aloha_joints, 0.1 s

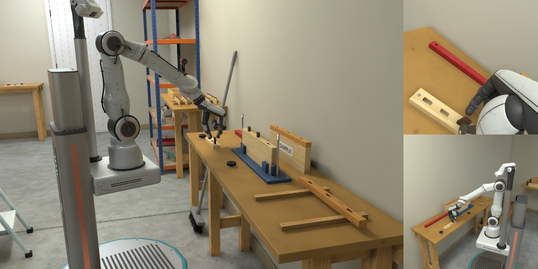R joints -3 -11 136 -36 26 36, 525 7 65, 0 0 -100, 97 -26 0, 9, tips 22 44 177, 24 87 178, 7 61 105, -14 57 94, -30 55 85. Torso joints 383. Base. Camera -338 -1493 511, 45 86 -25, 88 -47 -2
[-0.058, -0.192, 2.367, -0.624, 0.452, 0.620, 0.07, 0.022, 0.044, 0.177, 0.024, 0.087, 0.178, 0.007, 0.061, 0.105, -0.014, 0.057, 0.094, -0.030, 0.055, 0.085, 0.383, 0.000, 0.000, 0.000]

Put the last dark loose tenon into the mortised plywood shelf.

[-0.059, -0.181, 2.376, -0.649, 0.431, 0.659, 0.02, 0.021, 0.050, 0.177, 0.024, 0.082, 0.178, 0.007, 0.062, 0.105, -0.014, 0.057, 0.093, -0.030, 0.055, 0.085, 0.383, 0.000, 0.000, 0.000]
